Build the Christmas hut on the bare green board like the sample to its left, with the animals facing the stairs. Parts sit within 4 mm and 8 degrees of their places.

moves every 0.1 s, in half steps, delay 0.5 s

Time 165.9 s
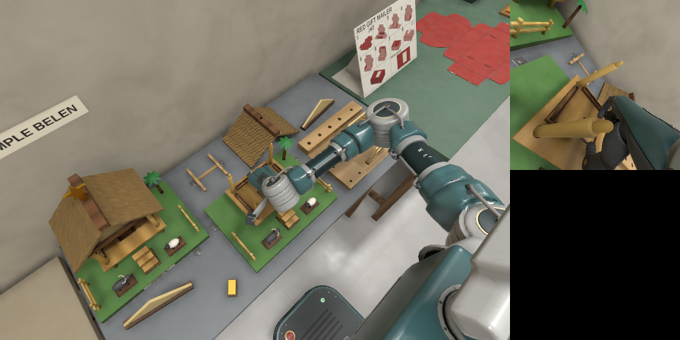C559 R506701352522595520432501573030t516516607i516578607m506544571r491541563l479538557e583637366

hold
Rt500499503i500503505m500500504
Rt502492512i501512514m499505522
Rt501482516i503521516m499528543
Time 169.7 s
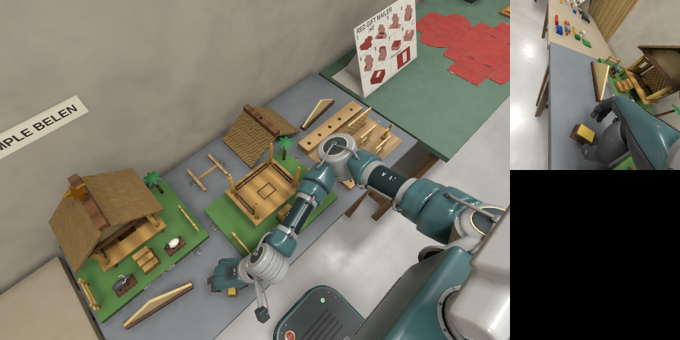C559 R481712280500600499400500495050t515515624i524579625m506579625r490541566l479539560e554652349

R501528498t500505500i500495500
R501530498t500504500i500495500m500496500
R501524498t500504500i500495500m500496500
R499514497t500504500i500495500m500496500
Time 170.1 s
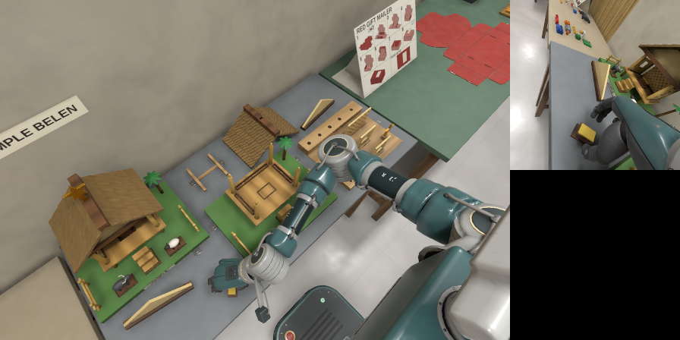C559 R481713280500600499400500495049t515515624i524579625m506579625r490541566l479539560e555652349

R499506497t500504500i500495500m500496500
R499502497t500504500i500495500m500496500
Rt499504500i500495500m500496500
Rt499505500i500495500m500496500
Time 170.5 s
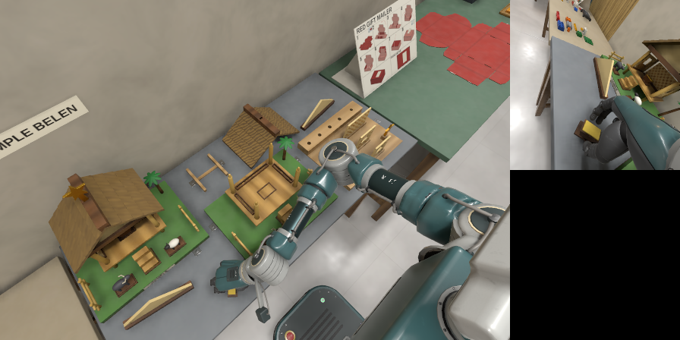C559 R481718281500600499400500495038t515520624i524573625m506573625r490541566l479539560e556655348

Rt500505500i500495500m500496500
Rt501500500i499500500m500496500
Rt501504499i499498499m500499500
Rt501511497i499495498m500497498r500500498l500500498
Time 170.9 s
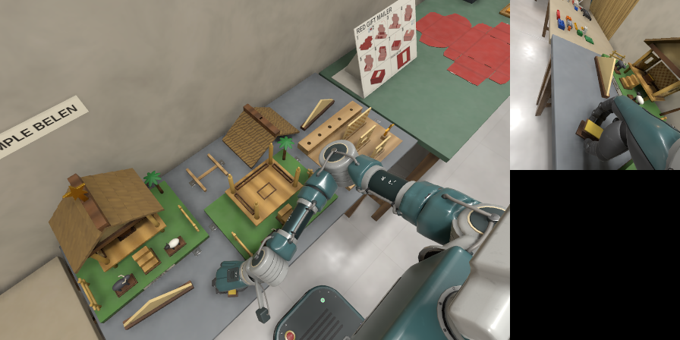C559 R481719280500600499400500495028t516525624i524567625m506568625r490541566l479539560e556656348

Rt501517496i499492498m500495498r500500497l501500497
Rt501517495i499492498m500494497
Rr500500498l501500498
Rt501515496l501499498
